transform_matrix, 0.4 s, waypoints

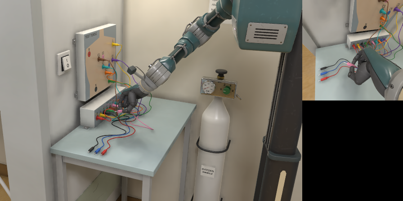R 478 -155 119, 31 34 -89, 63 -77 -8, 1, tips 18 35 106, 19 56 108, 6 45 62, -10 43 56, -22 42 51. Base. Camera 222 1074 656, 11 -93 -36, -99 -13 4
matrix: 0.716 0.628 0.306 0.478 0.535 -0.774 0.338 -0.155 0.449 -0.079 -0.890 0.119; gripper: 0.001; thumb: 0.018 0.035 0.106; index: 0.019 0.056 0.108; middle: 0.006 0.045 0.062; ring: -0.010 0.043 0.056; little: -0.022 0.042 0.051
base: 0.000 0.000 0.000

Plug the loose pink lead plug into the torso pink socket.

matrix: 0.876 0.223 0.427 0.460 0.132 -0.964 0.232 -0.273 0.463 -0.147 -0.874 0.156; thumb: 0.019 0.041 0.103; index: 0.020 0.049 0.105; middle: 0.006 0.044 0.063; ring: -0.010 0.043 0.055
